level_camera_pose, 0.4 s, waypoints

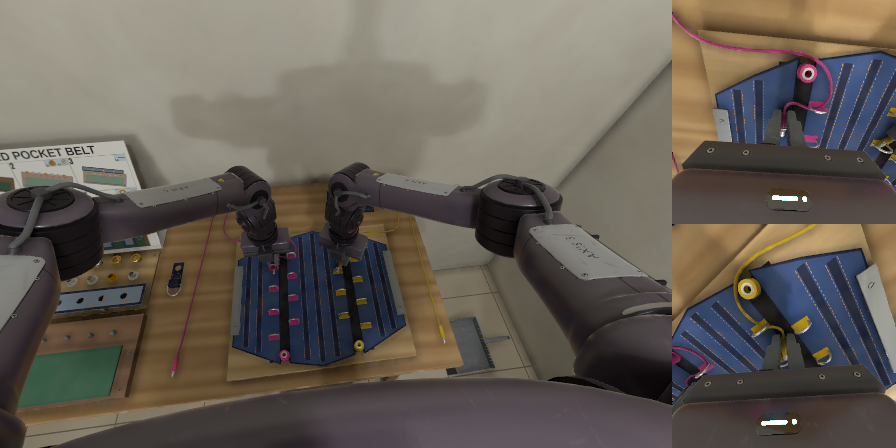R 18 721 380, 0 100 0, 91 0 -41, 8. L -167 717 375, 0 100 0, 99 0 12, 8. Base. Camera 1591, 0 82 57, 100 0 0
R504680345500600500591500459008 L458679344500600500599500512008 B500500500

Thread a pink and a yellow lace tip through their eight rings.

R504679346500600500592500460000 L458679344500600500599500512000
